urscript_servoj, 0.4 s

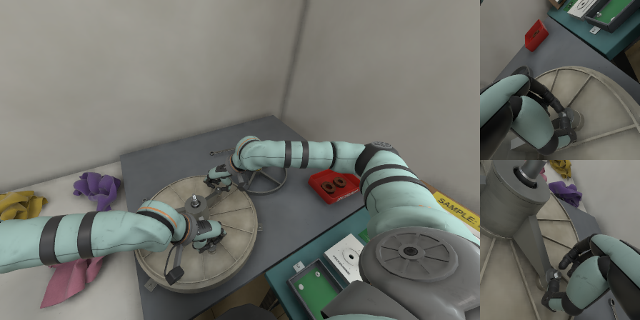R joints 51 67 -56 112 81 -56 28, 478 -190 68, 0 0 -100, 72 70 0, 11, tips 15 23 91, 15 56 91, 6 37 62. L joints 84 29 -87 113 75 -50 38, 320 -100 68, -1 0 -100, -8 100 0, 3, tips 15 -27 90, 15 -48 92, 6 -37 53. Torso joints 277. Base. Head -30 38. Camera 117 -44 560, 62 -39 -68, -49 -87 5
servoj([0.8909, 1.1704, -0.9694, 1.9591, 1.4215, -0.9735, 0.4836]) # right
rq_move(221) # right
set_thumb([0.015, 0.023, 0.091]) # right
set_index([0.015, 0.056, 0.091]) # right
set_middle([0.006, 0.037, 0.062]) # right
servoj([1.4657, 0.5050, -1.5232, 1.9725, 1.3151, -0.8753, 0.6619]) # left
rq_move(246) # left
set_thumb([0.015, -0.027, 0.090]) # left
set_index([0.015, -0.048, 0.092]) # left
set_middle([0.006, -0.037, 0.053]) # left
set_torso([0.277])
set_base([0.000, 0.000, 0.0000])
set_head([-0.5170, 0.6658])

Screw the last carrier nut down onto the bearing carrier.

servoj([0.8907, 1.1714, -0.9691, 1.9596, 1.4223, -0.9730, 0.4830]) # right
rq_move(220) # right
set_index([0.015, 0.056, 0.092]) # right
servoj([1.5027, 0.4791, -1.5340, 1.8268, 1.8048, -0.8057, -0.1149]) # left
rq_move(255) # left
set_thumb([0.018, -0.048, 0.078]) # left
set_index([0.020, -0.029, 0.077]) # left
set_head([-0.5188, 0.6652])
